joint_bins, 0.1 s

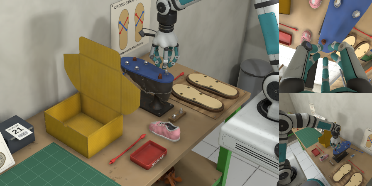R joints 3 19 105 0 56 117, 571 -24 1063, 0 0 -100, -50 -87 0, 32, tips 0 -24 146, 23 -7 146, 14 19 147, -14 19 147, -23 -8 147. Torso joints 722. Base. Camera -311 1224 1906, 52 -65 -55, -77 -64 3

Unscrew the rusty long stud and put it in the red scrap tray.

127 129 128 128 126 143 51 128 128 128 128 128 128 128 128 128 128 128 128 128 128 128 128 128 128 128
